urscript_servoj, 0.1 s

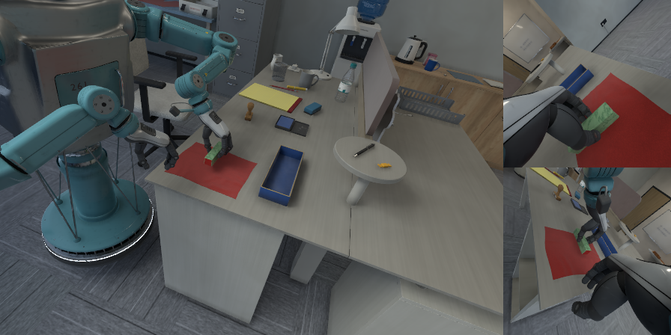R joints 61 35 -57 129 -135 81 -151, 452 -60 79, 0 0 -100, 69 72 0, 38, tips 15 20 124, 21 73 125, 4 73 125. L joints 94 36 -97 119 39 -85 95, 529 125 52, 0 0 -100, -99 -12 0, 22, tips 15 -27 124, 21 -64 125, 4 -64 125. Torso joints 172. Base. Camera 879 -477 561, -26 74 -62, 88 45 16
servoj([1.0650, 0.6133, -0.9963, 2.2516, -2.3549, 1.4210, -2.6383]) # right
rq_move(154) # right
set_thumb([0.015, 0.020, 0.124]) # right
set_index([0.021, 0.073, 0.125]) # right
set_middle([0.004, 0.073, 0.125]) # right
servoj([1.6373, 0.6363, -1.6907, 2.0726, 0.6732, -1.4792, 1.6548]) # left
rq_move(196) # left
set_thumb([0.015, -0.027, 0.124]) # left
set_index([0.021, -0.064, 0.125]) # left
set_middle([0.004, -0.064, 0.125]) # left
set_torso([0.172])
set_base([0.000, 0.000, 0.0000])

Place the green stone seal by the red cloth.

servoj([1.0632, 0.6141, -0.9965, 2.2507, -2.3551, 1.4184, -2.6393]) # right
set_index([0.021, 0.074, 0.126]) # right
servoj([1.6061, 0.5603, -1.7048, 1.9935, 0.6382, -1.4607, 1.6704]) # left
rq_move(235) # left
set_thumb([0.017, -0.052, 0.116]) # left
set_index([0.020, -0.047, 0.119]) # left
set_middle([0.004, -0.055, 0.121]) # left
set_base([0.000, 0.000, 0.0001])
